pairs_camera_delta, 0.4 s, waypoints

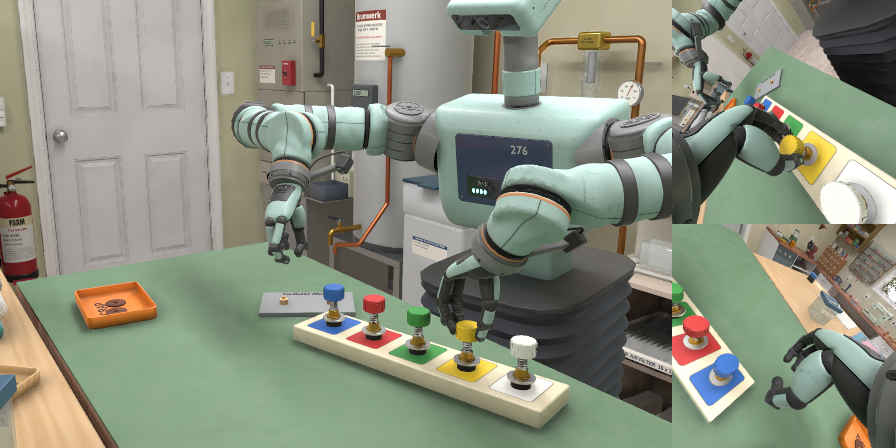R -64 55 983, 16 97 16, -43 21 -88, 15, tips 14 20 91, 14 59 92, 5 37 62. L 164 130 838, 0 97 24, 58 20 -79, 23, tips 15 -21 104, 20 -58 105, 5 -55 105. Base. Camera 1263, 0 -97 -23

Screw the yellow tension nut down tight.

R: position x=+0 y=+0 z=+0 grip=+1 thumb thumb_x=+0 thumb_y=-1 thumb_z=+0 index index_x=+0 index_y=+0 index_z=+0 middle middle_x=+0 middle_y=+0 middle_z=+0 | L: position x=+2 y=+0 z=+1 rotation rx=+0.1 ry=-0.5 rz=-0.1 grip=+11 thumb thumb_x=-1 thumb_y=+7 thumb_z=+0 index index_x=+0 index_y=-8 index_z=+0 middle middle_x=+1 middle_y=-8 middle_z=+0 | base forward=+0 left=+0 turn_left=+0.0
